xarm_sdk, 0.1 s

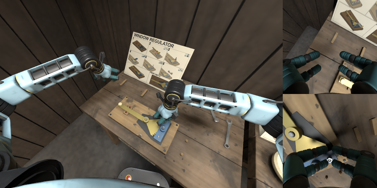R 401 -62 851, 0 1 -100, 62 -79 -1, 7, tips 19 -12 109, 19 12 109, -19 11 109, -19 -11 109. L 561 267 945, 49 -4 -87, 6 -99 8, 40, tips 19 28 112, 19 -28 112, -19 -28 112, -19 28 112. Base. Camera 129 14 1370, 62 10 -77, 17 -99 0
right.set_servo_cartesian([400.9, -62.5, 851.0, -179.7, -0.2, 38.2])
right.set_gripper_position(57)
right.move_thumb(18.6, -11.8, 109.4)
right.move_index(18.6, 11.9, 109.2)
right.move_middle(-18.6, 11.5, 109.3)
right.move_ring(-18.6, -11.2, 109.2)
left.set_servo_cartesian([561.4, 267.2, 945.2, 174.7, -29.1, 6.0])
left.set_gripper_position(307)
left.move_thumb(18.6, 28.2, 112.5)
left.move_index(18.6, -28.3, 112.5)
left.move_middle(-18.6, -28.1, 112.3)
left.move_ring(-18.6, 28.3, 112.5)
base.move(0.0, 0.0, 0.0)

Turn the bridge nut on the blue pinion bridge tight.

right.set_servo_cartesian([401.9, -62.9, 841.6, -180.1, 0.1, 36.2])
right.move_index(18.6, 12.0, 109.3)
right.move_middle(-18.6, 11.1, 109.0)
right.move_ring(-18.6, -10.8, 108.8)
left.set_servo_cartesian([561.4, 267.3, 945.2, 174.7, -29.1, 6.0])
left.set_gripper_position(305)
left.move_thumb(18.5, 29.1, 112.2)
left.move_index(18.6, -28.2, 112.6)
left.move_middle(-18.6, -28.6, 112.6)
left.move_ring(-18.6, 28.5, 112.4)
base.move(0.1, -0.1, 0.0)
